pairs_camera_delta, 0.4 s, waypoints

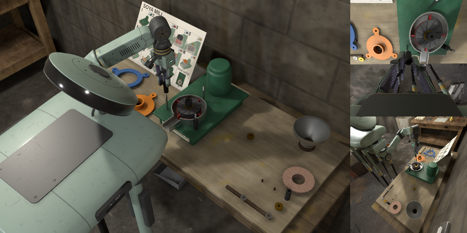R -38 -141 1570, 6 70 71, 71 47 -52, 17. Base. Camera 1285, -5 -69 -72

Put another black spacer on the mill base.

position x=-2 y=+7 z=+12 rotation rx=+0.2 ry=-0.1 rz=+0.1 grip=-17 | base forward=+0 left=+0 turn_left=+0.0
